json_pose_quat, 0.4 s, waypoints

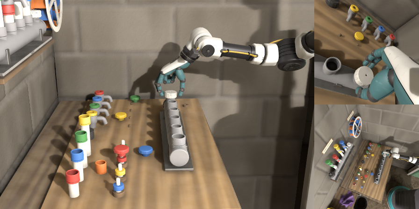R 484 -566 110, -1 -1 -100, 94 -35 0, 51, tips 15 14 124, 24 80 125, 6 80 125, -10 41 66, -21 39 59. Base. Camera 829 784 552, -20 -92 -33, -98 21 0
{"arm": {"position": [0.484, -0.566, 0.110], "rotation": [0.000, 0.822, 0.569, -0.005], "gripper": 0.051, "thumb": [0.015, 0.014, 0.124], "index": [0.024, 0.080, 0.125], "middle": [0.006, 0.080, 0.125], "ring": [-0.010, 0.041, 0.066], "little": [-0.021, 0.039, 0.059]}, "base": [0.000, 0.000, 0.000]}

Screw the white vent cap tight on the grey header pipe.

{"arm": {"position": [0.485, -0.568, 0.111], "rotation": [-0.004, 0.603, 0.798, -0.001], "ring": [-0.010, 0.041, 0.065], "little": [-0.021, 0.040, 0.059]}}
